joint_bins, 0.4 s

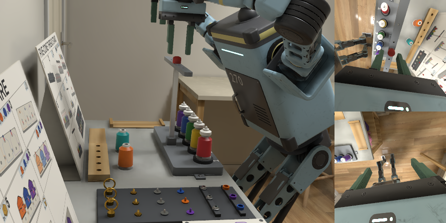R joints 160 35 -90 100 -52 105 -109, 406 -148 336, 0 0 -100, 0 -100 0, 110. L joints 153 52 -96 96 -66 108 -50, 477 306 280, 0 0 -100, 99 -12 0, 36. Torso joints 383. Base. Camera 821 1285 383, -30 -92 -25, -95 30 7

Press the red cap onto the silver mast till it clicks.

128 128 128 127 128 128 128 255 154 156 134 171 154 143 153 83 128 128 128 128
